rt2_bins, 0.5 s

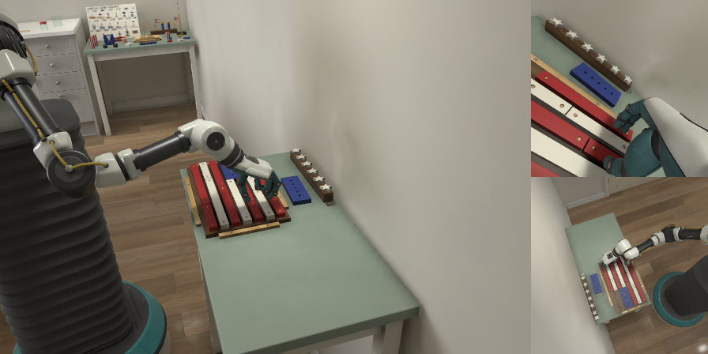R 499 -498 62, 3 0 -100, 97 -23 3, 43, tips 15 18 124, 24 76 125, 7 76 125, -10 41 58, -22 41 53. Base. Camera 51 -1358 663, 42 76 -49, 87 -50 -4

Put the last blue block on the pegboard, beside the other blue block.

0 215 155 128 127 130 119 106 128 128 128 128 128 128 128 128 128 128 128 129 128 128 131 128 128 128
